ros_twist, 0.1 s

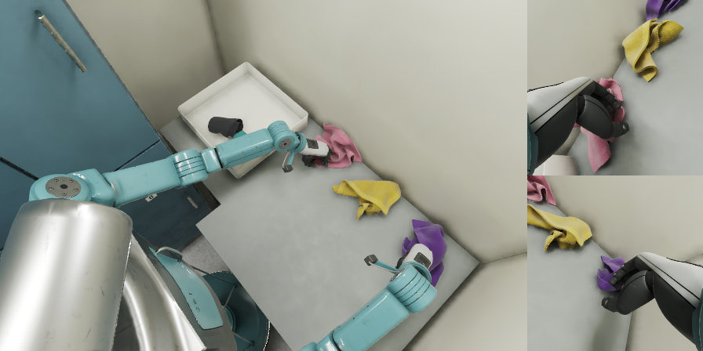R 582 -285 908, 0 0 -100, 100 -1 0, 29, tips 15 25 124, 21 69 125, 4 69 125. L 657 109 826, 7 -4 -100, -86 50 -7, 32, tips 15 -24 124, 21 -70 126, 4 -71 126. Base. Camera 258 -181 1744, 23 37 -90, 76 -64 -7

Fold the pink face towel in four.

right_twist: {linear: {x: 0.000, y: 0.000, z: 0.000}, angular: {x: 0.00, y: 0.00, z: 0.00}}
right_gripper: {position: 0.029}
right_thumb: {thumb_x: 0.000, thumb_y: 0.000, thumb_z: 0.000}
right_index: {index_x: 0.000, index_y: 0.000, index_z: 0.000}
right_middle: {middle_x: 0.000, middle_y: 0.000, middle_z: 0.000}
left_twist: {linear: {x: -0.017, y: -0.006, z: -0.003}, angular: {x: 0.00, y: 0.00, z: 0.00}}
left_gripper: {position: 0.032}
left_thumb: {thumb_x: 0.000, thumb_y: 0.000, thumb_z: 0.000}
left_index: {index_x: 0.000, index_y: 0.000, index_z: 0.000}
left_middle: {middle_x: 0.000, middle_y: 0.000, middle_z: 0.000}
cmd_vel: {linear: {x: 0.000, y: 0.000}, angular: {z: 0.00}}
